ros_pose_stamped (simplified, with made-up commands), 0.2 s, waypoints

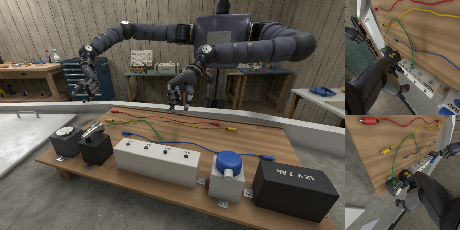R 658 -475 151, 85 -13 -50, -11 90 -42, 21, tips 15 22 125, 15 72 125, 6 44 73, -10 41 64, -21 39 59. L 637 -47 152, 84 21 -50, 2 91 42, 20, tips 15 -22 124, 15 -72 126, 6 -43 74, -10 -41 65, -22 -40 58. Camera 1082 104 374, -82 -33 -46, -36 93 -2
right_pose: {position: {x: 0.6578, y: -0.4747, z: 0.1506}, orientation: {x: -0.152, y: 0.853, z: -0.162, w: 0.472}}
right_gripper: {position: 0.0206}
right_thumb: {thumb_x: 0.0153, thumb_y: 0.0220, thumb_z: 0.1246}
right_index: {index_x: 0.0150, index_y: 0.0717, index_z: 0.1252}
right_middle: {middle_x: 0.0062, middle_y: 0.0435, middle_z: 0.0735}
right_ring: {ring_x: -0.0097, ring_y: 0.0408, ring_z: 0.0639}
right_little: {little_x: -0.0215, little_y: 0.0393, little_z: 0.0588}
left_pose: {position: {x: 0.6374, y: -0.0468, z: 0.1517}, orientation: {x: 0.111, y: 0.859, z: 0.184, w: 0.466}}
left_gripper: {position: 0.0199}
left_thumb: {thumb_x: 0.0155, thumb_y: -0.0225, thumb_z: 0.1243}
left_index: {index_x: 0.0153, index_y: -0.0717, index_z: 0.1257}
left_middle: {middle_x: 0.0063, middle_y: -0.0431, middle_z: 0.0737}
left_ring: {ring_x: -0.0098, ring_y: -0.0406, ring_z: 0.0649}
left_little: {little_x: -0.0220, little_y: -0.0395, little_z: 0.0582}

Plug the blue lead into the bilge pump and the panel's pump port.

right_pose: {position: {x: 0.6540, y: -0.4797, z: 0.1543}, orientation: {x: -0.152, y: 0.854, z: -0.163, w: 0.471}}
right_gripper: {position: 0.0204}
right_thumb: {thumb_x: 0.0154, thumb_y: 0.0221, thumb_z: 0.1247}
right_index: {index_x: 0.0146, index_y: 0.0714, index_z: 0.1250}
right_middle: {middle_x: 0.0066, middle_y: 0.0432, middle_z: 0.0738}
right_ring: {ring_x: -0.0097, ring_y: 0.0409, ring_z: 0.0653}
right_little: {little_x: -0.0212, little_y: 0.0393, little_z: 0.0585}
left_pose: {position: {x: 0.6330, y: -0.0419, z: 0.1555}, orientation: {x: 0.110, y: 0.859, z: 0.185, w: 0.464}}
left_gripper: {position: 0.0202}
left_thumb: {thumb_x: 0.0153, thumb_y: -0.0222, thumb_z: 0.1239}
left_index: {index_x: 0.0153, index_y: -0.0714, index_z: 0.1257}
left_middle: {middle_x: 0.0063, middle_y: -0.0434, middle_z: 0.0739}
left_ring: {ring_x: -0.0098, ring_y: -0.0407, ring_z: 0.0664}
left_little: {little_x: -0.0210, little_y: -0.0396, little_z: 0.0591}
